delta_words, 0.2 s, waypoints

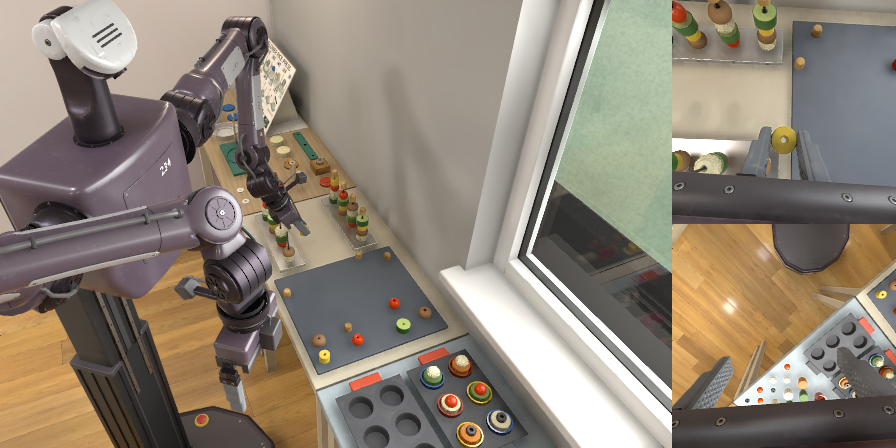R -123 688 477, 0 100 0, 27 0 96, 110. L -93 1008 1170, 47 87 17, 34 0 -94, 26. Base. Camera 1166, 0 65 76, 100 0 0

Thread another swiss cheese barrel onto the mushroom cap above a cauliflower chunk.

R right 0 tipaway 0 L left 35 up 5 away 10 ccw 2 close 3 B500500500
